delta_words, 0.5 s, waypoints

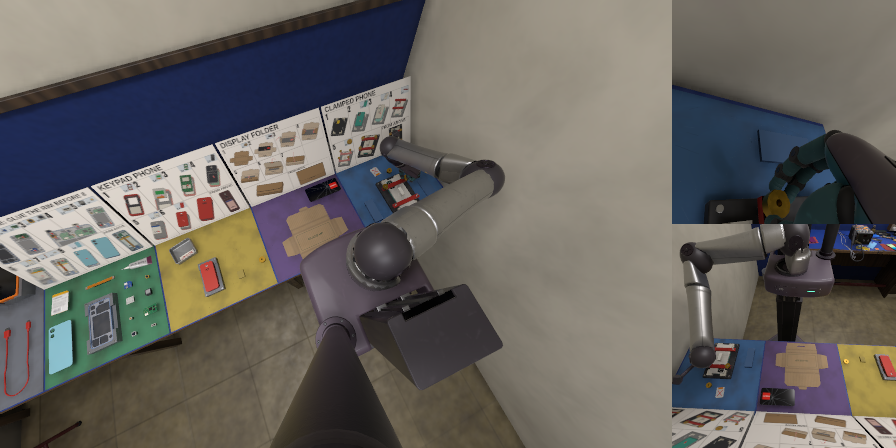R 321 873 568, 3 100 0, 99 -3 -11, 17, tips 14 30 124, 24 63 125, 7 61 126, -10 43 56, -22 41 51. Base. Camera 933, 0 93 36, 100 0 0

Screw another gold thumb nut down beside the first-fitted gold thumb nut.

R left 1 down 1 away 2 cw 74 close 15t505515495i498490497m499492497r500500500l501499501 B500500500
